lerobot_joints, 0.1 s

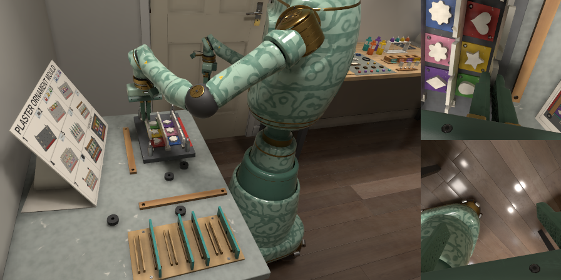R joints 7 5 22 102 134 135 109, 356 -384 -10, 0 0 -100, 0 -100 0, 110. L joints 57 31 -58 87 98 -120 21, 500 193 101, -1 0 -100, 90 43 -1, 5. Torso joints 376. Base. Camera 201 1098 679, 6 -82 -58, -99 -13 8
{"right_j1.pos": 7.2, "right_j2.pos": 5.0, "right_j3.pos": 22.0, "right_j4.pos": 102.4, "right_j5.pos": 133.9, "right_j6.pos": 134.6, "right_j7.pos": 108.8, "right_grip.pos": 100, "left_j1.pos": 56.6, "left_j2.pos": 30.6, "left_j3.pos": -58.2, "left_j4.pos": 87.1, "left_j5.pos": 98.2, "left_j6.pos": -120.0, "left_j7.pos": 21.4, "left_grip.pos": 4, "t1.pos": 376.2, "forward.pos": 0.0, "left.pos": 0.0, "turn_left.pos": 0.0}

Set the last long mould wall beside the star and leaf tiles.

{"right_j1.pos": 7.2, "right_j2.pos": 5.0, "right_j3.pos": 22.0, "right_j4.pos": 102.4, "right_j5.pos": 134.0, "right_j6.pos": 134.6, "right_j7.pos": 108.8, "right_grip.pos": 100, "left_j1.pos": 53.8, "left_j2.pos": 29.6, "left_j3.pos": -57.8, "left_j4.pos": 84.7, "left_j5.pos": 92.9, "left_j6.pos": -115.7, "left_j7.pos": 17.3, "left_grip.pos": 0, "t1.pos": 376.2, "forward.pos": 0.0, "left.pos": -0.1, "turn_left.pos": 0.0}
